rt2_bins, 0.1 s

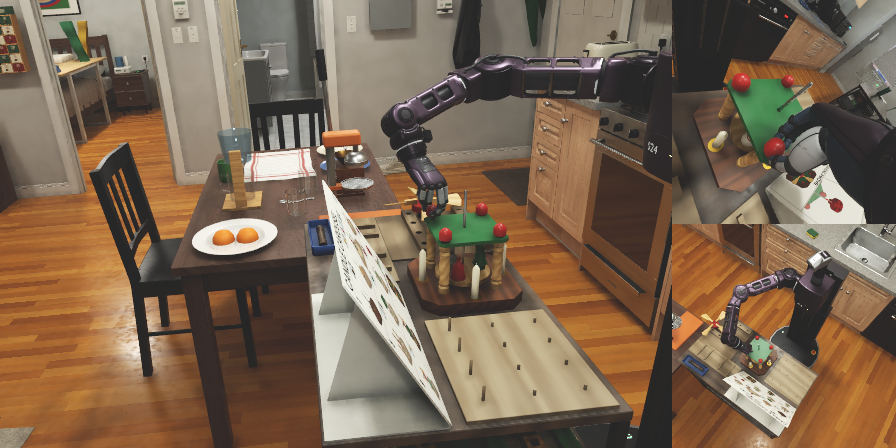R 526 -137 168, 2 -4 -100, -50 87 -5, 16, tips 13 23 105, 20 53 106, 6 50 104, -9 36 47, -18 35 43. Base. Camera 792 913 617, -5 -91 -40, -100 8 -5

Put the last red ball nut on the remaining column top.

0 128 128 128 128 128 128 250 128 126 129 128 129 128 128 129 129 128 128 128 128 128 128 128 128 128
